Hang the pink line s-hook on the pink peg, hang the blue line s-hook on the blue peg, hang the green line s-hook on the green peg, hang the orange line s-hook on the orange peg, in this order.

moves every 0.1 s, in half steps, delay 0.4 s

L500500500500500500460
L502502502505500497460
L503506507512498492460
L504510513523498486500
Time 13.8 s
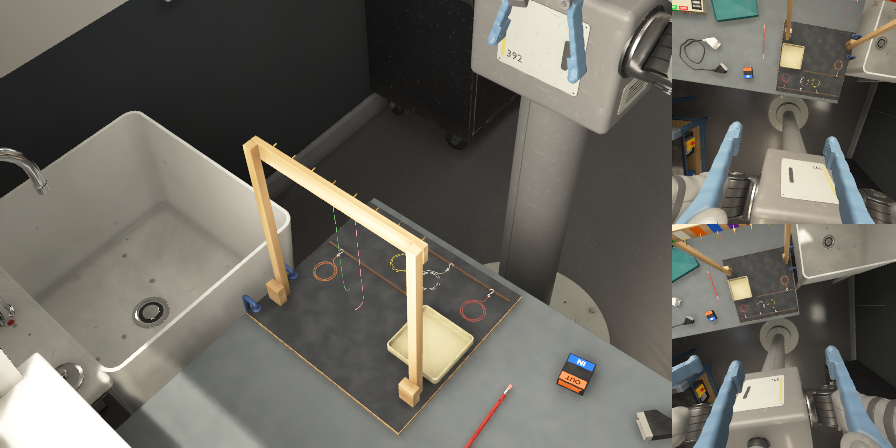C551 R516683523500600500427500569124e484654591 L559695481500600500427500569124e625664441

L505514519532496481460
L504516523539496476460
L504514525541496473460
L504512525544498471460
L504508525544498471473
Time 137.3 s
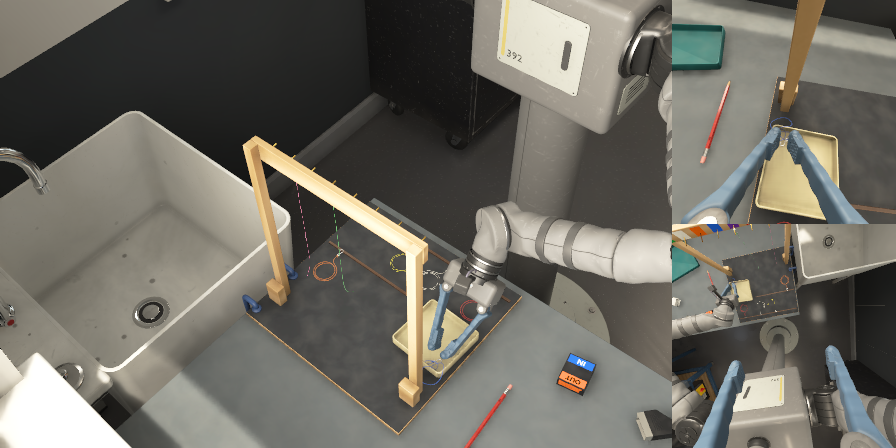C551 R516683523500600500427500569124e484654591 L522822431457577452426500567012e615739420

hold
hold
hold
hold
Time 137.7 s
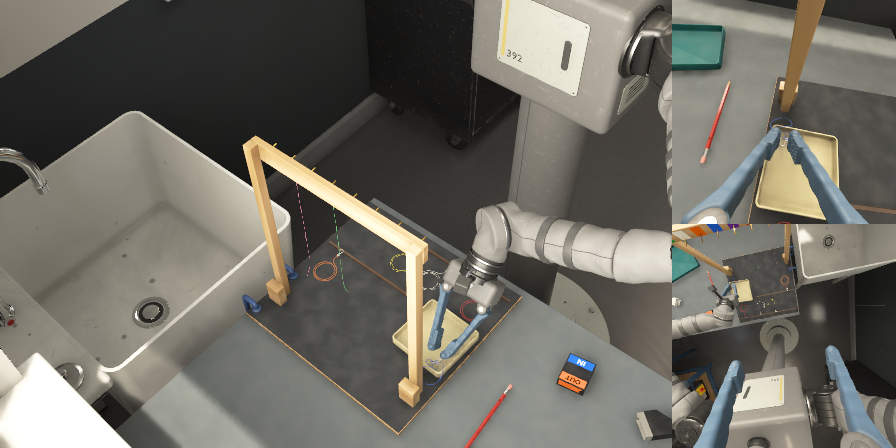C551 R516683523500600500427500569124e484654591 L522822431457577452426500567012e615739420

hold
hold
hold
hold
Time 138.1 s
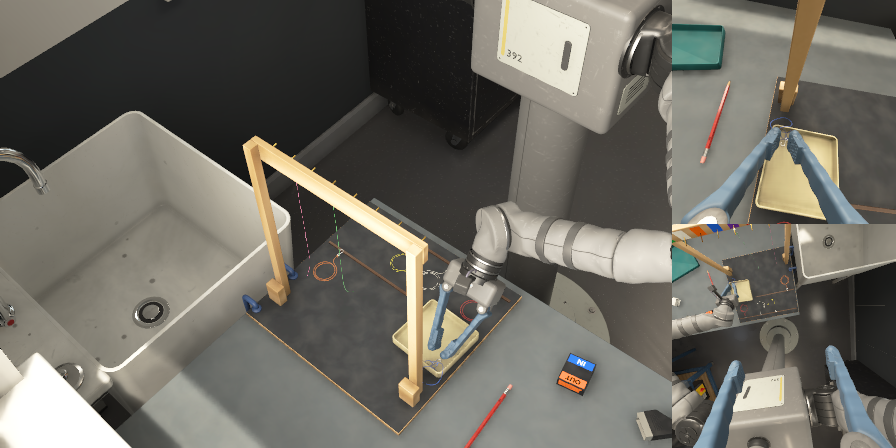C551 R516683523500600500427500569124e484654591 L522822431457577452426500567012e615739420

hold
hold
hold
hold
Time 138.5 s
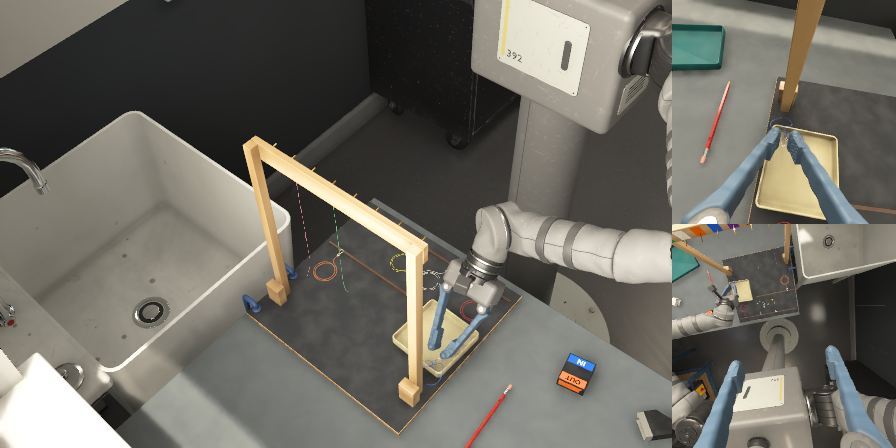C551 R516683523500600500427500569124e484654591 L522822431457577452426500567012e615739420

hold
hold
hold
hold
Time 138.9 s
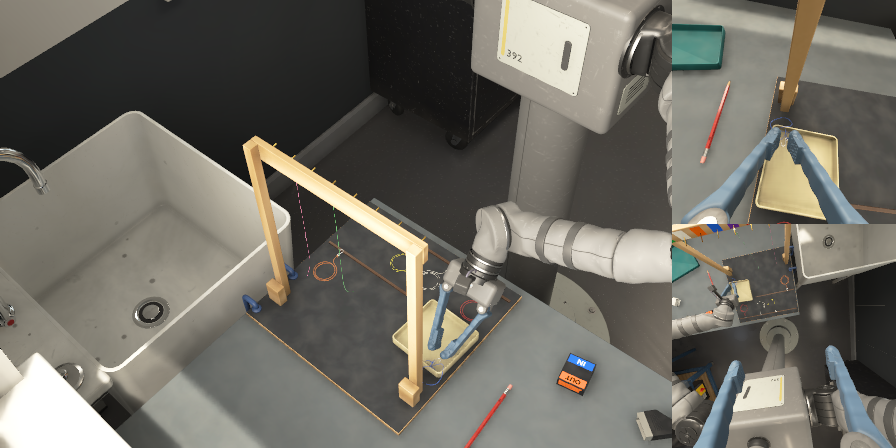C551 R516683523500600500427500569124e484654591 L522822431457577452426500567012e615739420

hold
hold
hold
hold
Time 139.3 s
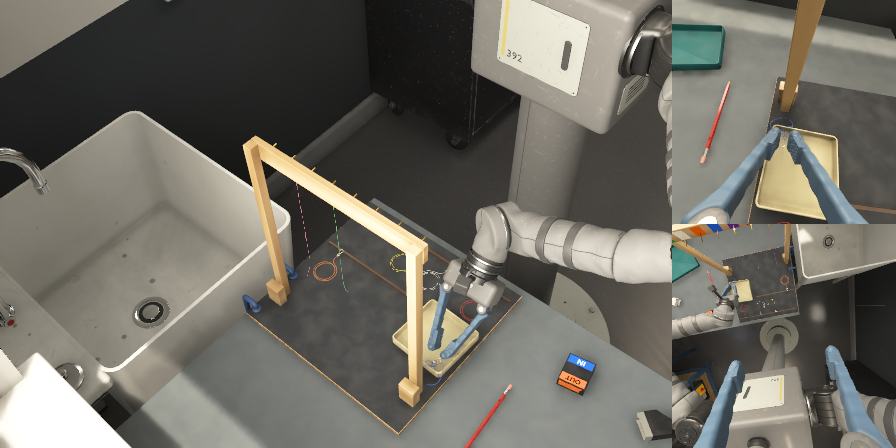C551 R516683523500600500427500569124e484654591 L522822431457577452426500567012e615739420

hold
hold
hold
hold
